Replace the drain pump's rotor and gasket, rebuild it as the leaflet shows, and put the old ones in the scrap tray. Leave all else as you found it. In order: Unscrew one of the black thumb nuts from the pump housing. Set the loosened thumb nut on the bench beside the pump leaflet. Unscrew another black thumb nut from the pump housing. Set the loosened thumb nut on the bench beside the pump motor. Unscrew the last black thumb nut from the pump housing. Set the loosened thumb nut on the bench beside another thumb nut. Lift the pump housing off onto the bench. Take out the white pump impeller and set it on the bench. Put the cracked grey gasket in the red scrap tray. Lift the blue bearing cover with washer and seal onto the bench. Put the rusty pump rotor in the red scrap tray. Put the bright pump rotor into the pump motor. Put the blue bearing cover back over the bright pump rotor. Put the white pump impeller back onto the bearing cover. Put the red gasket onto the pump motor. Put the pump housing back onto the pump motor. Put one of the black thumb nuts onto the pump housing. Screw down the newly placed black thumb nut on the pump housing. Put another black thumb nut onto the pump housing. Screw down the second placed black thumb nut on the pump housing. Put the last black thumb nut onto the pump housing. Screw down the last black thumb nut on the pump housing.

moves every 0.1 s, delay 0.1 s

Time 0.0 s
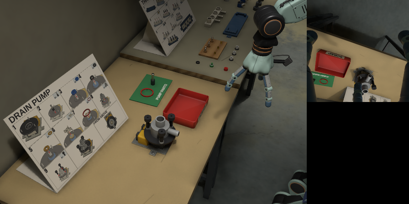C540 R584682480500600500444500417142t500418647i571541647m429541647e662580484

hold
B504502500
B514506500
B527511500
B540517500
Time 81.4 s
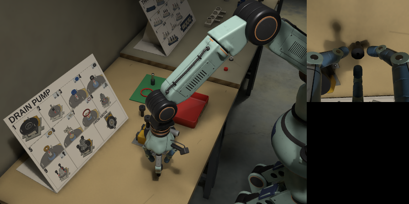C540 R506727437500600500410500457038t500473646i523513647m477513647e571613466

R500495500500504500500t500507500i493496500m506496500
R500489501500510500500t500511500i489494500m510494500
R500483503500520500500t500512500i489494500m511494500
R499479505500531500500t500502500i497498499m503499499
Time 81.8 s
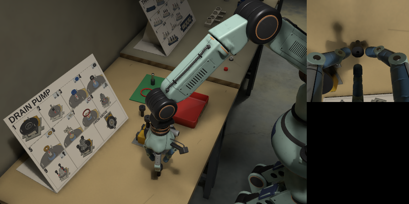C540 R506725437500600500407500463027t500479646i519511647m481511647e572612466

R498478508500542500500t500505498i493496497m507496497
R497479511500549499500t500501500i497499499m502499499
R496481515500552500500t500505499i494496498m506496498
R496483518500553500500t500506497i492495496m508495496
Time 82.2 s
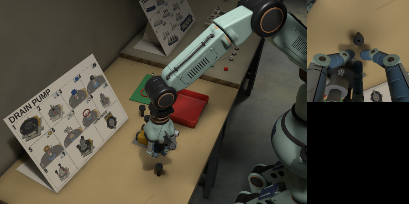C540 R506715440500600500402500521011t500486646i511506645m489507645e574607469

R495485521500553500500t500502500i500500501m501499501
R494487524500553500500i500500501m499501501
R493489528500553500500t500498503i503502503m497502503
R493491531500553500500t500501500i498499500m501499500
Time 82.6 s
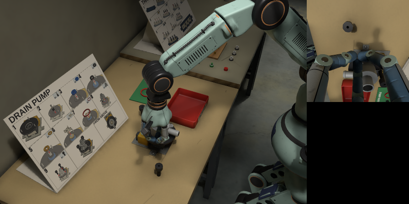C540 R503709449500600500447500585005t500489645i508505645m491505645e576605474

R492494533500552500500t500499501i501501501m498501501
R491496535500553500500t500500501m499500500
R491498536501553500500t500500501i502501501m499501501
R492499536501553500500
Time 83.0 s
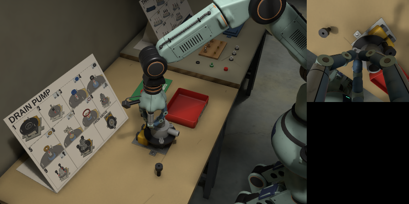C540 R500706464500600499523501597007t500488647i509505646m490505646e576604480

R493502531500550500500
R494505524500545500500
R495508517501536500500
R497510511501525500500
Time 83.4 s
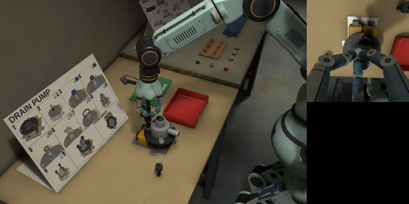C540 R497706477500600499583500555007t500489647i510505647m490506647e574605486

R499512505501514501500
R500512502500506501500
R500507500500501500500
R500502500
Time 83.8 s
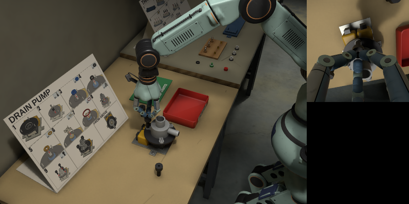C540 R496711480500600500595500533007t500489647i510505647m490506647e573607487

hold
hold
R500507500
R500513500500496500500
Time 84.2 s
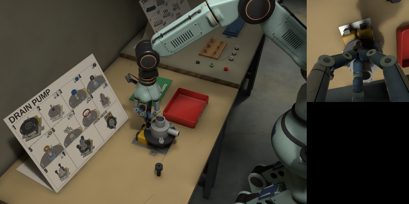C540 R496712480500600500594500533007t500489647i510505647m490506647e572608487

R500511500500475500500
R500511500500453499500t500500499i501501501
R500511500500442499500
R500511500500440499500i502501501
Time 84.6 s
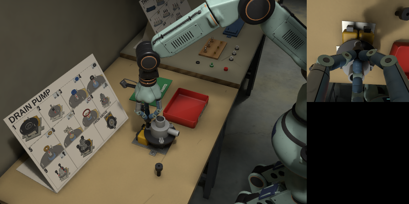C540 R496713480500600500570500572007t500488647i509505646m490505646e572608487

R500511500500440499500m500502502
R499511500500439499500i502502502
R499511500500439500500t500503499i499500500m502500500
R499511500500439500500t500506497i495497497m506498497
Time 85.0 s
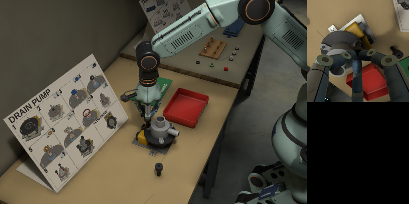C540 R496713480500600501488499599007t500488646i509505645m490505645e572608487

R499511499500439499500t500509496i491495495m510496495
R500510500500439499500
R499509502500439499500m506497497
R498508502500439500500
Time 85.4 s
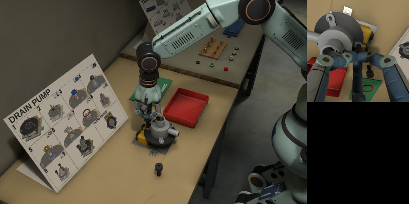C540 R497713480500600500415500552000t500491645i506503643m494503643e572608487

R497508502500440500500
R497508501501439500500
R497508500501439500500
R497508500500440500500
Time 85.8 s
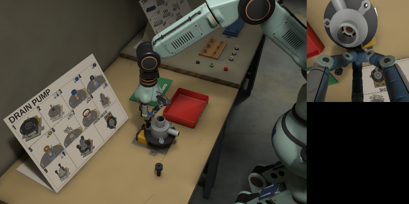C540 R497713480500600500406501466000t500491645i506503643m494503643e572608487

R497508499500440500500
R497508499500439500500
R497508498499439500500
R498508498499439500500
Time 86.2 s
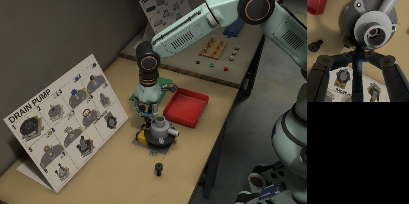C540 R497713481500600501467501406000t500491645i506503643m494503643e572608487

R499508497499439500500
R499508497500439499500
R500508497500439499500
R501508497499439499500
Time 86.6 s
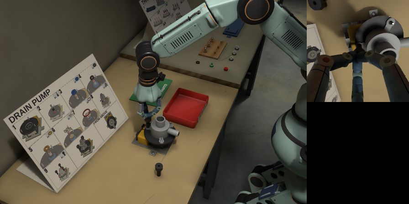C540 R496713481500600501554501416000t500491645i506503643m494503643e572608487

R501508497499439499500
R502507497500443499500
R503501498500464499500
R503495498
